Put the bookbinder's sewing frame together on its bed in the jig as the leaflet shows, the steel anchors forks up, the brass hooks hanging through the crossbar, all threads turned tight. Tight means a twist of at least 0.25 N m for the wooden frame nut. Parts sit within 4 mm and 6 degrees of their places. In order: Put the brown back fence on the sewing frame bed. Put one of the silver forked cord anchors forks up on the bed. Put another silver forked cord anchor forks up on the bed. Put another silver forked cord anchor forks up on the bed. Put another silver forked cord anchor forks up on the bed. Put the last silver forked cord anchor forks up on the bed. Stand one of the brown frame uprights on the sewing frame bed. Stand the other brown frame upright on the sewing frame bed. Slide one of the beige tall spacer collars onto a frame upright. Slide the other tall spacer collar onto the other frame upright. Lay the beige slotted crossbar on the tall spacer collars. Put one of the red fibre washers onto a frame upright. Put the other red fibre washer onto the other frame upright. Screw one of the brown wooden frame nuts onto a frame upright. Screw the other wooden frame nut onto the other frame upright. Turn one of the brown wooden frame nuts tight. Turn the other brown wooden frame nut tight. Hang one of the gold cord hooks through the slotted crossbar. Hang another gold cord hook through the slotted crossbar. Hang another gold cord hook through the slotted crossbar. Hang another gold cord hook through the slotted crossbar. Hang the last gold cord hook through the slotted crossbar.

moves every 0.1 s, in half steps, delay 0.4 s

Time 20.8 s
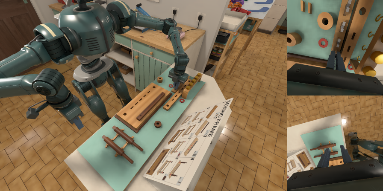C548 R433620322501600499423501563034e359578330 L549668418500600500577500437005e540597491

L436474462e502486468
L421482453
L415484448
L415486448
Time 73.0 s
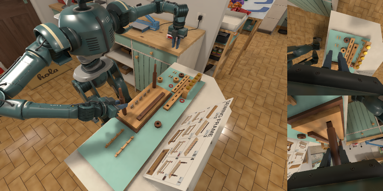C548 R473645368561550561429501571025e367594328 L549622465500600500577500436018e526579536

R500512500
R500508500
hold
hold
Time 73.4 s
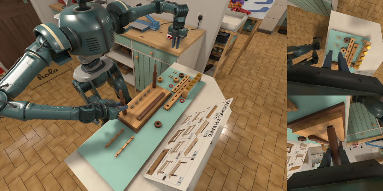C548 R473649368562550561429502571025e368596328 L549622465500600500577500436018e526579536

R500502500500500500517
hold
hold
hold
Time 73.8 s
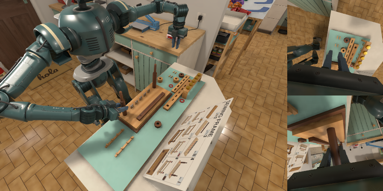C548 R473650368562550561429502571025e369596328 L549622465500600500577500436018e526579536

R495496497 L500504497500504500536
R490492490 L502510493500510500500
R479482481 L504522486500520500500
R466472468 L505534478500534500500
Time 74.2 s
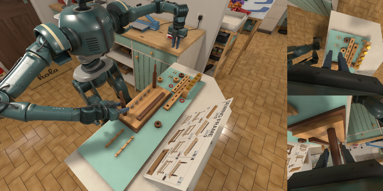C548 R473650368562550561429502571042e369596328 L549622465500600500577500436018e526579536

R458464454495500504500 L505546471500544500500
R453462448486498511500 L506556467500554500500
R449460443476496522500 L507560464500558500500
R444460437465494533500 L508560462500558500500
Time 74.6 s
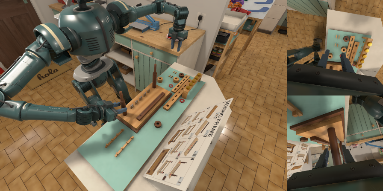C548 R469647365562550561429502571042e366595329 L549625463500600500569500427041e527580535

R442460428457494539500 L508558462500558500500
R441460424456496541500 L508560462499558498500e516514466
R440456425454496542500 L508560462499560498500e517512461
R440454425454496542500 L508558462500560500500
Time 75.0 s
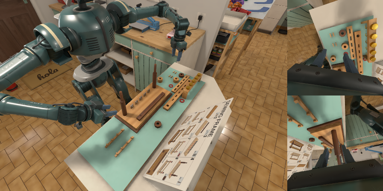C548 R458639353554565554428503569042e356587332 L551638455499600500533500406054e531583529

R443454426457496539500 L507560464500554500500
R449458433460496537500e520484489 L506558469499546498500e508514478
R460468450470496529500 L505550481499532498500e505516478
R474476467479498519500 L502538490500514500500
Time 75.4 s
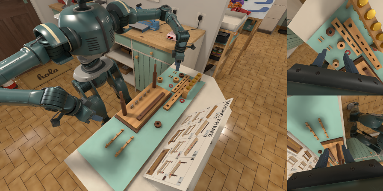C548 R445629337528592528425503566042e354582333 L552651447499600500488500401054e535586521

R486488483489498512500 L500524497500504500500
R494496492
hold
hold
